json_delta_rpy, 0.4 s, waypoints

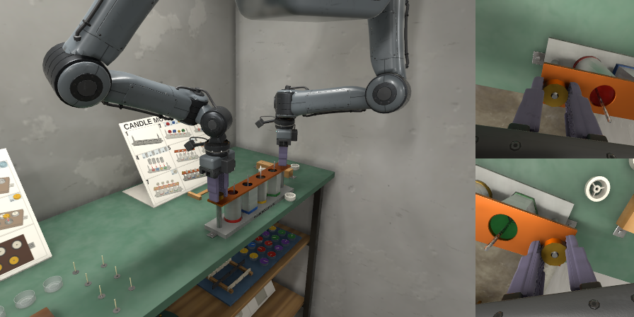R 265 -167 119, 0 0 -100, 78 -62 0, 28. L 150 152 120, 0 0 -100, 37 -93 0, 28. Base. Camera -549 508 521, 80 -48 -35, -51 -86 0

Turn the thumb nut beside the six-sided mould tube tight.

{"right": {"position": {"x": -1.1, "y": 0.3, "z": 0.3}, "rotation": {"roll": 0.2, "pitch": -0.1, "yaw": -0.7}, "grip": 0.46}, "left": {"position": {"x": 0.4, "y": 0.9, "z": 0.1}, "rotation": {"roll": 0.1, "pitch": 0.0, "yaw": -0.7}, "grip": 0.46}, "base": {"forward": 0.0, "left": 0.3, "turn_left": 0.0}}
